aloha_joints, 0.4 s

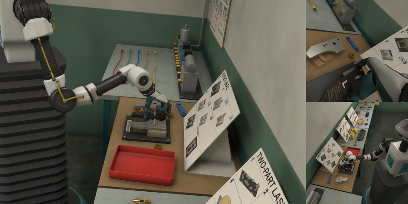R joints 8 19 104 21 -74 0, 482 -317 55, 0 0 -100, 100 9 0, 86, tips 14 -2 125, 24 94 127, 6 104 125, -10 40 66, -21 39 59. Torso joints 435. Base. Camera -192 -1529 764, 43 80 -42, 89 -44 9
[0.131, 0.340, 1.815, 0.364, -1.283, -0.002, 0.90, 0.014, -0.002, 0.125, 0.024, 0.094, 0.127, 0.006, 0.104, 0.125, -0.010, 0.040, 0.066, -0.021, 0.039, 0.059, 0.435, 0.000, 0.000, 0.000]

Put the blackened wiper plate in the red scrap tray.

[0.126, 0.343, 1.820, 0.367, -1.282, 0.001, 0.66, 0.018, 0.053, 0.117, 0.022, 0.069, 0.127, 0.006, 0.068, 0.121, -0.010, 0.040, 0.061, -0.020, 0.039, 0.056, 0.435, 0.000, 0.000, 0.000]
